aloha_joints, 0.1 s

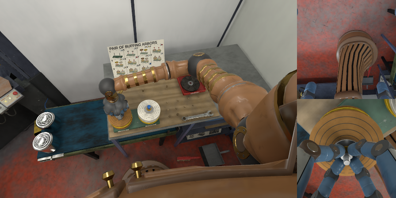R joints 24 61 -106 105 -122 84 85, 508 48 161, -1 0 -100, -100 -3 1, 16, tips 0 -17 177, 18 -2 178, 1 18 178, -18 2 178. L joints 43 72 94 128 107 98 -136, -32 668 359, 0 0 -100, 82 58 0, 195, tips 0 110 179, 110 0 179, 0 -110 179, -110 0 179. Torso joints 641. Base. Head -17 60. Camera 99 -15 989, 47 -15 -87, -29 -96 0
[0.750, 1.256, 1.643, 2.241, 1.864, 1.710, -2.367, 1.00, 0.000, 0.110, 0.179, 0.110, 0.000, 0.179, 0.000, -0.110, 0.179, -0.110, 0.000, 0.179, 0.416, 1.066, -1.850, 1.829, -2.128, 1.459, 1.490, 0.08, 0.000, -0.017, 0.177, 0.018, -0.002, 0.178, 0.001, 0.018, 0.178, -0.018, 0.002, 0.178, 0.641, 0.000, 0.000, 0.000, -0.298, 1.050]

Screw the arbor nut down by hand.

[0.749, 1.256, 1.644, 2.241, 1.865, 1.710, -2.367, 1.00, 0.000, 0.110, 0.179, 0.110, 0.000, 0.179, 0.000, -0.110, 0.179, -0.110, 0.000, 0.179, 0.443, 0.981, -1.792, 1.834, -2.200, 1.539, 1.891, 0.00, 0.000, -0.011, 0.173, 0.007, -0.002, 0.172, -0.001, 0.007, 0.172, -0.007, 0.000, 0.171, 0.642, 0.000, 0.000, 0.000, -0.298, 1.050]
